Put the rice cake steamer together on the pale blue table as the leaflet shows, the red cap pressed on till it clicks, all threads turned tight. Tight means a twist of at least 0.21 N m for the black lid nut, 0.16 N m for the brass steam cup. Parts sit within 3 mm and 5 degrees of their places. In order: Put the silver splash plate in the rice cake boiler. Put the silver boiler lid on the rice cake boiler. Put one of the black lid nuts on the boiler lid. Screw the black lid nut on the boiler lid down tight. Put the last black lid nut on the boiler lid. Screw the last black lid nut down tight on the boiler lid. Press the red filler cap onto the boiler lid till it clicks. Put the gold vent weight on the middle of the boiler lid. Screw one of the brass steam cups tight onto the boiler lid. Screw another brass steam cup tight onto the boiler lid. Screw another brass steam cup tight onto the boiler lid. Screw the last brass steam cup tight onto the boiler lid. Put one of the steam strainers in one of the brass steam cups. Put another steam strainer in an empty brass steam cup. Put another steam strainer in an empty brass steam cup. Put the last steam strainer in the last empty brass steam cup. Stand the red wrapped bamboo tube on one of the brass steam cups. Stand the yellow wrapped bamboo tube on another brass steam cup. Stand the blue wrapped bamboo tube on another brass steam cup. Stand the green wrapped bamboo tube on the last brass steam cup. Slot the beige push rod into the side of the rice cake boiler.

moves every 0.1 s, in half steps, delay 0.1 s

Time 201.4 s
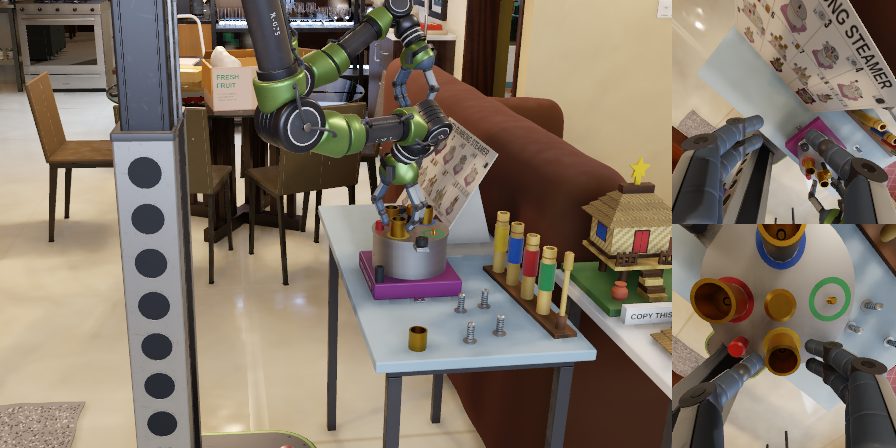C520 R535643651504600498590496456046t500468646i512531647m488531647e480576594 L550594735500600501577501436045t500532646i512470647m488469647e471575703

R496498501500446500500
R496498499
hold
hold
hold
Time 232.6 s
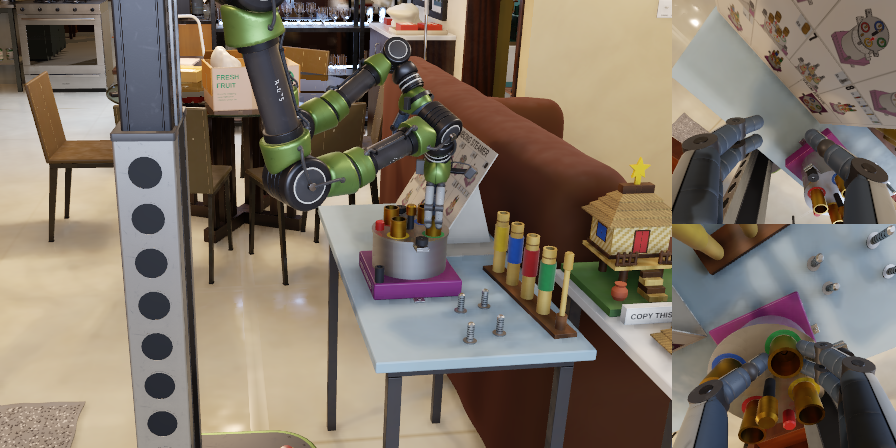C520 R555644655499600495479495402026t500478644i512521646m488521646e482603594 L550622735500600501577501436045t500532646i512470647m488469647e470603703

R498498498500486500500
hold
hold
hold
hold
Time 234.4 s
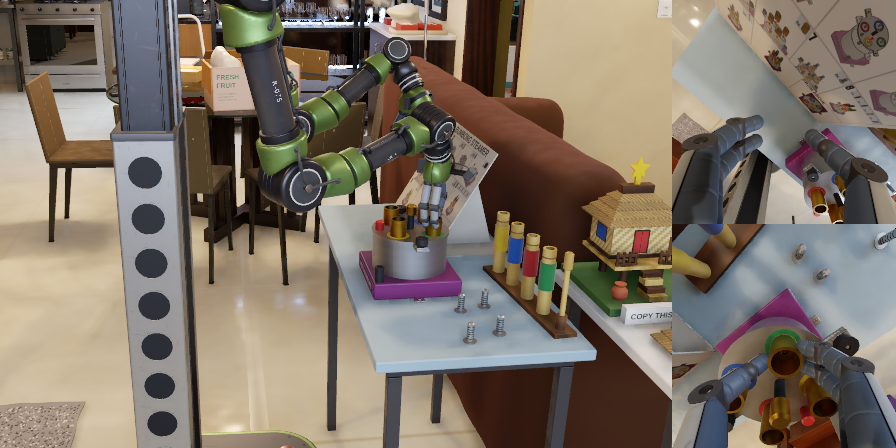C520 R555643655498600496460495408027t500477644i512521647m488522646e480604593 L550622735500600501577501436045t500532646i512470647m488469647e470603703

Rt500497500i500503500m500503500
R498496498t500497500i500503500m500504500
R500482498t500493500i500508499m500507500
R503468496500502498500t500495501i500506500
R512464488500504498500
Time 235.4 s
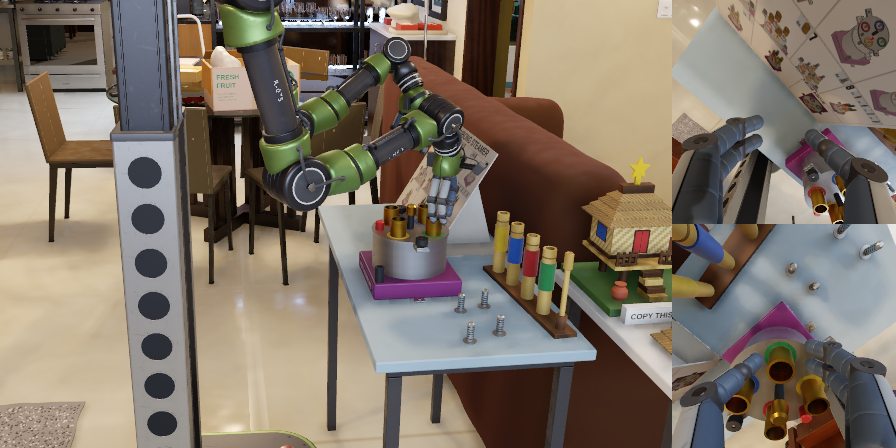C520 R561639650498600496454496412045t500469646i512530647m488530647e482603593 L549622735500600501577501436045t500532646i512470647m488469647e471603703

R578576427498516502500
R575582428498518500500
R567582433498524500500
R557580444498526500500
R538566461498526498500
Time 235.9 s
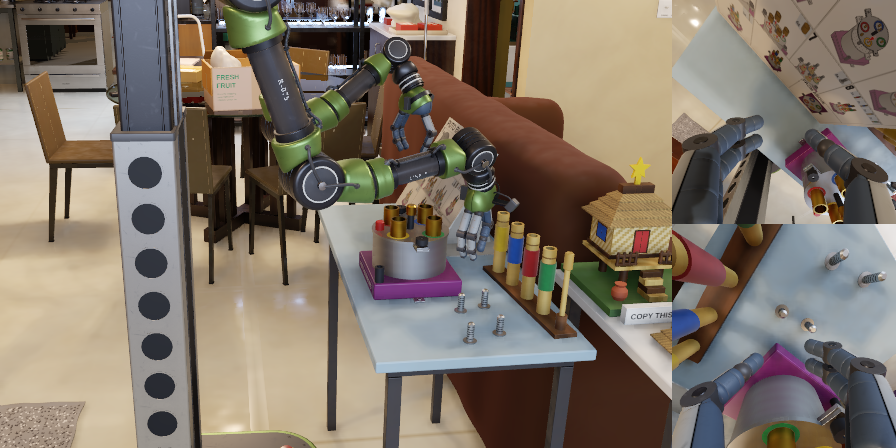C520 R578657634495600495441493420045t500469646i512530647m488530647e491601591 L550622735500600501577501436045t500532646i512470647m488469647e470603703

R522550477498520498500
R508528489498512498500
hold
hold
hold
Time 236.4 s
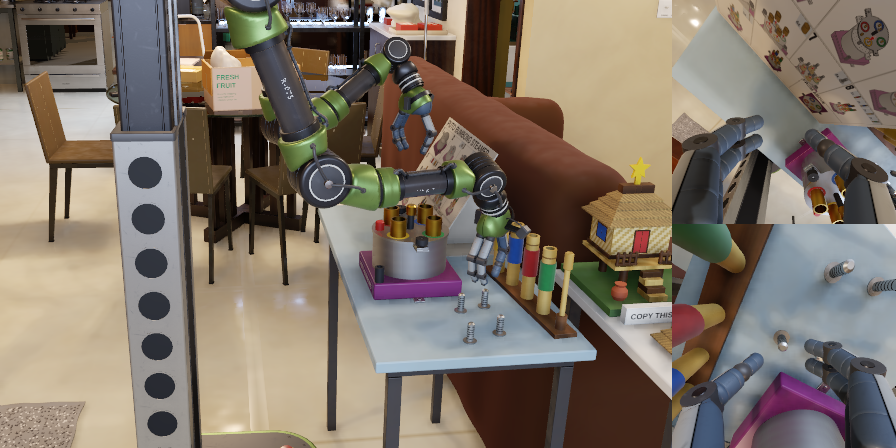C520 R583665630495600495432493427045t500469646i512530647m488530647e492601591 L550622735500600501577501436045t500532646i512470647m488469647e470603703

R498508500t500505500i500495500m500496500
R498520500m500495500
R498534500t500505500i500495500m500495500
R498542498t500505500i500495500m500495500
R498540498t500505500i500495500m500495500
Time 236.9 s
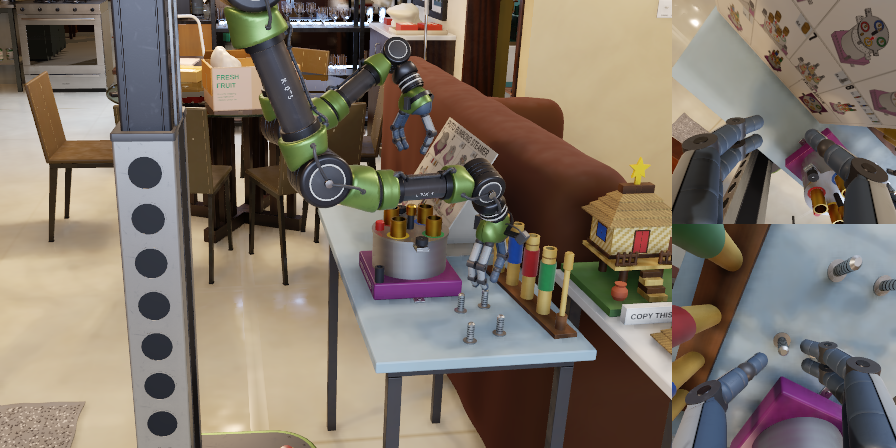C520 R583669630495600494432492427034t500474646i512526647m488526647e492601591 L550622735500600501577501436045t500532646i512470647m488469647e470603703

R498534498t500505500i500495500m500495500
Rt500505500i500495500m500495500
Rt500505500i500495500m500495500
Rt500505500i500495500m500495500
R498500500t500505500i500495500m500495500
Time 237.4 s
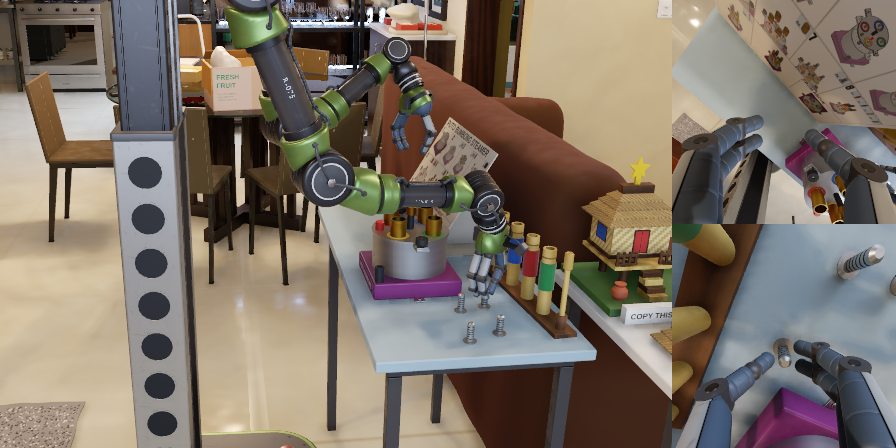C520 R583674630495600494432492427019t500482646i512518647m488518647e493600592 L550622735500600501577501436045t500532646i512470647m488469647e470603703

Rt500505500i500495500m500495500
Rt500505500i500495500m500495500
Rt500505500i500494500m500495500
Rt500505500i500494500m500495500
Rt500500499i500494500m500499500
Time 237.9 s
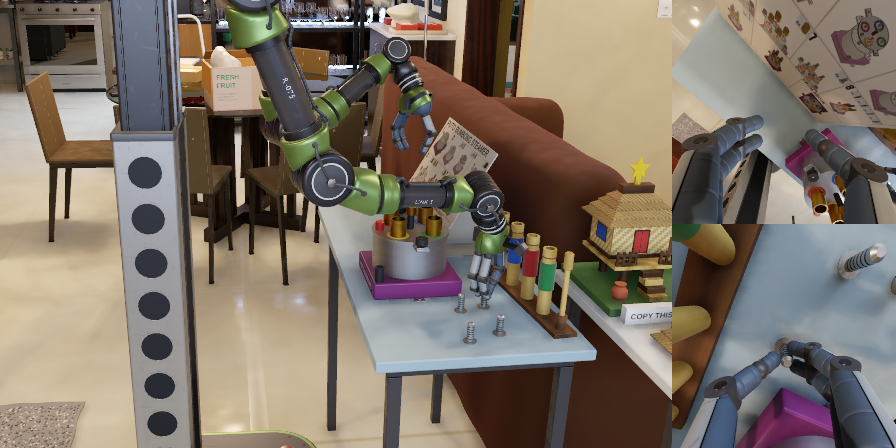C520 R583675630495600495432493427005t500489646i512510647m488512647e493600592 L550622735500600501577501436045t500532646i512470647m488469647e470603703

Rt500500499i500494499
Rt500505498i500498499m500496498
Rt500508498m500495498
Rt500506498i500501499
Ri500499499
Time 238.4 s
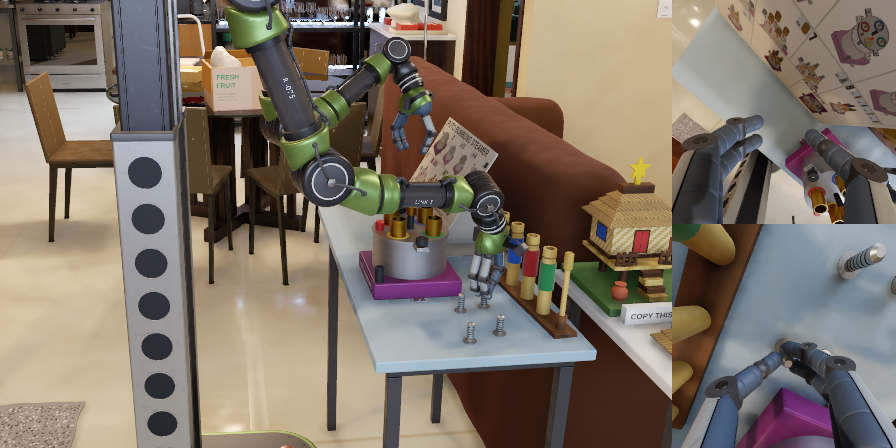C520 R582675630495600495432493427003t500490645i512508647m488512647e493600592 L550622735500600501577501436045t500532646i512470647m488469647e470603703

Rt500504499
Rm500494498
R498490498
R498474500500496500500
R495452509500488500500i500498499
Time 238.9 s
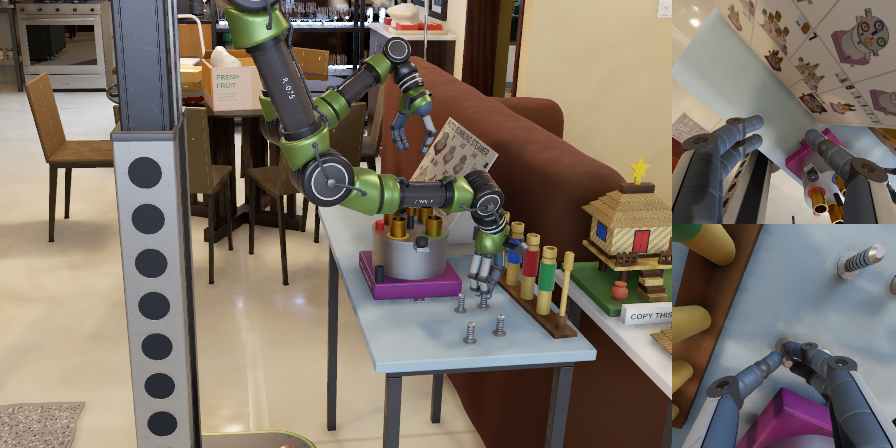C520 R582674630495600495432493427003t500490646i512508646m488512647e493600592 L550622735500600501577501436045t500532646i512470647m488469647e470603703

R492428525502480500500t500505498
R485410548502472500500
R478402567500468502500
R470400582500468502500m500493498
R464402592498470500500i500498499
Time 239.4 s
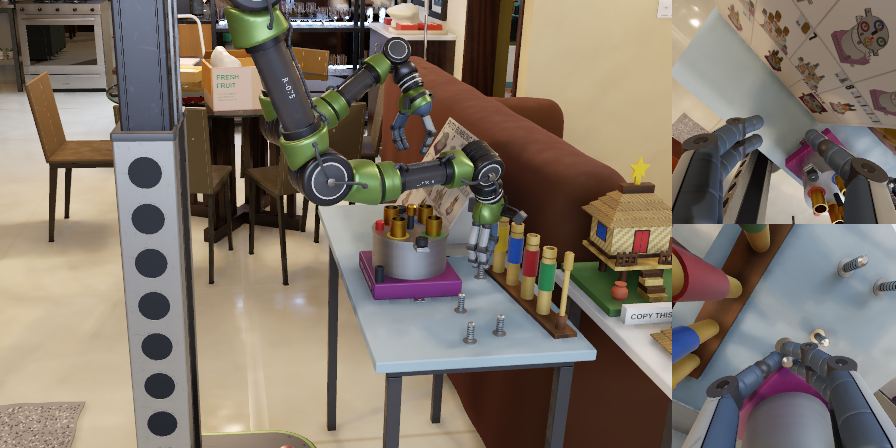C520 R579656640496600494447493415002t500490646i512508646m488512647e493600594 L550622735500600501577501436045t500532646i512470647m488469647e470603703

R459406597498474500500
R453410596498476500500m500493497
R447412595498478500500
R442414594498476498500
R432420591498474500500
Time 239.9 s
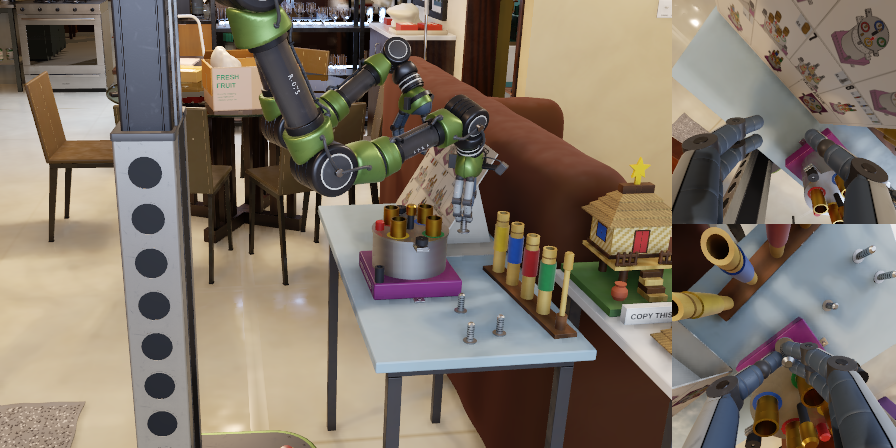C520 R570637661498600492463492407002t500490646i512507646m488512647e494598602 L550622735500600501577501436045t500532646i512470647m488469647e470603703

R423430586498470500500
R421448571498470502500
R424472551500470502500
R439500529500474502500
R460520512500480502500
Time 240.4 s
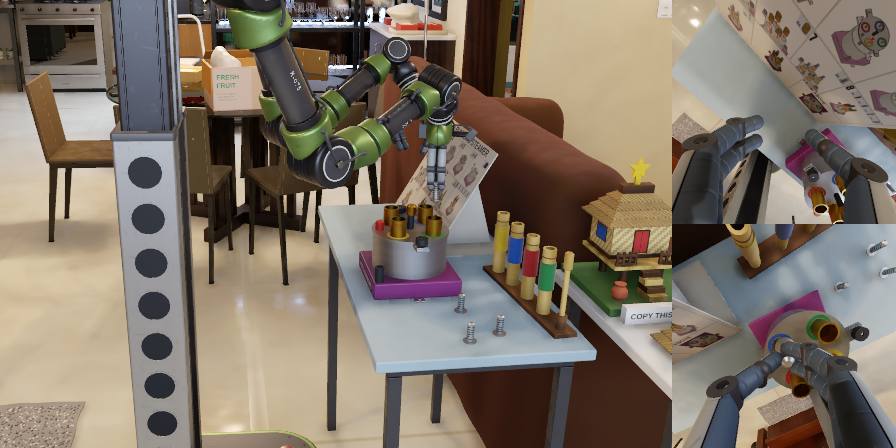C520 R557628675500600490482490402002t500490646i512507646m488512647e493597608 L550622735500600501577501436045t500532646i512470647m488469647e470603703

R477526503
hold
hold
hold
hold
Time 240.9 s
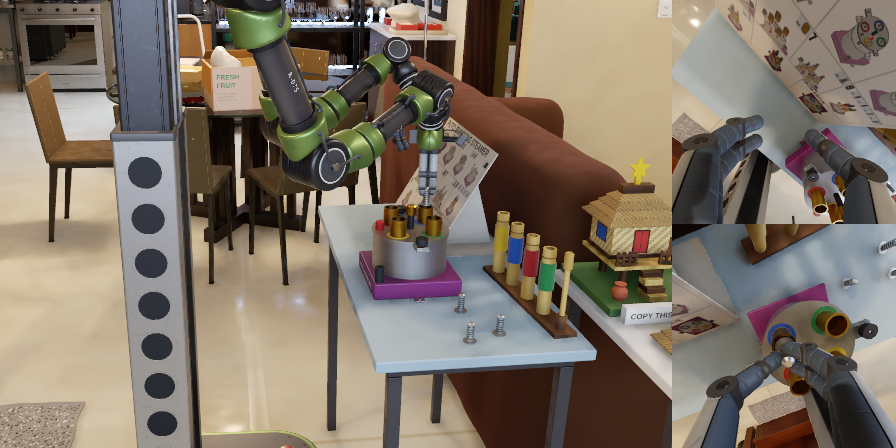C520 R553632676500599490488490401002t500490646i512507646m488512647e490598607 L550622735500600501577501436045t500532646i512470647m488469647e470603703

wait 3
R498500498502498500500
R499500496506498503500
R499502496507500505500t500506497i500499500m500493497
R499504496
R498506498
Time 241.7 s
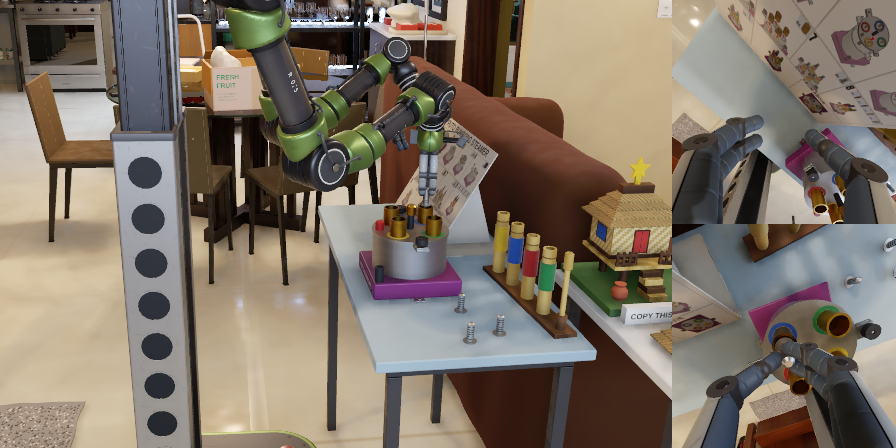C520 R553632676498600493489493401002t500491645i512508646m488512647e490598606 L550622735500600501577501436045t500532646i512470647m488469647e470603703

R498506498
R498508498
R498510498
R498512498
R498512498
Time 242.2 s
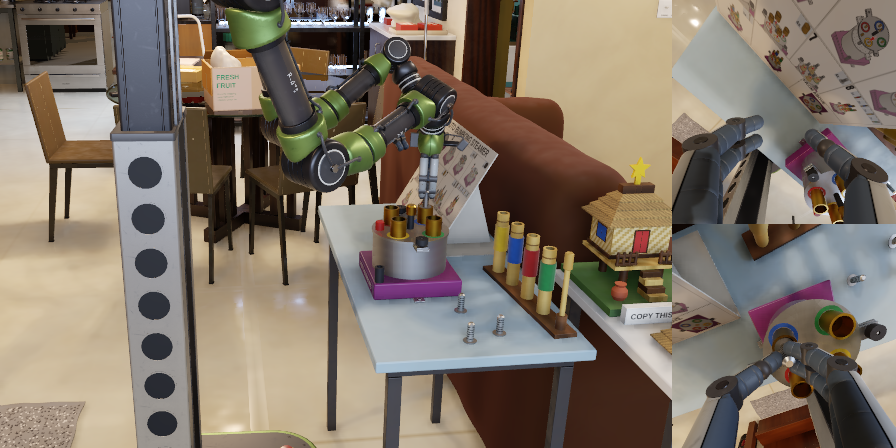C520 R553634676498600493489493401002t500491645i512508646m488512647e490598606 L550622735500600501577501436045t500532646i512470647m488469647e470603703

R498514498
R498514498
R498514498
R498512498
R498512498
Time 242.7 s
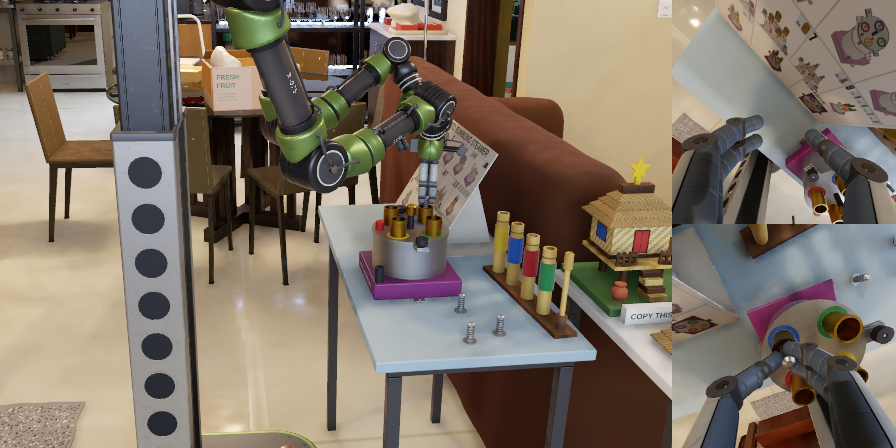C520 R553637676498600493489493401002t500491645i512508646m488512647e489599605 L550622735500600501577501436045t500532646i512470647m488469647e470603703

R498512498
hold
R498504498t500504498
hold
hold
hold
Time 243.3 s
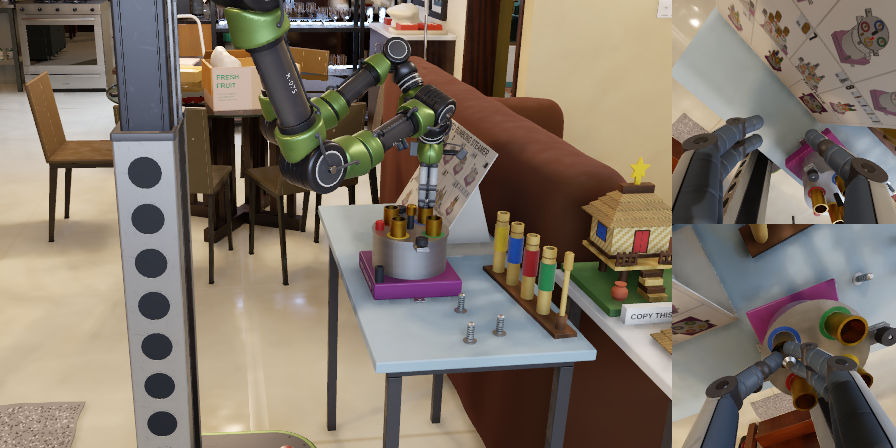C520 R553639676498600493489493401002t500491645i512508646m488512647e489599605 L550622735500600501577501436045t500532646i512470647m488469647e470603703

hold
hold
R498498498
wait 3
R498500498t500502500m500495499
R498502500t500501500i500499500m500499500
Rt500499500i500501500m500501500
R498500500t500497500i500503500m500502500
R500486498500502500500t500495500i500504500m500504500
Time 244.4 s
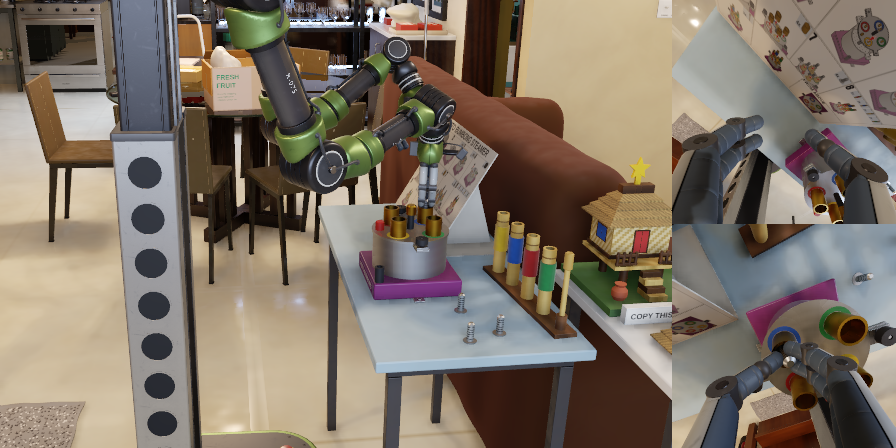C520 R553639676498600493489493401003t500491645i512508646m488514647e489599605 L549622735500600501577501436045t500532646i512470647m488469647e471603703

R503470492500504500500t500492500i500509500m500506499
R514460474500512498500t500483501i500518500m500514499
R528464450500520498500t500487501i500514500m500510500
R540480419500528498500m500506500
R550498394500534500500i500502500m500501500
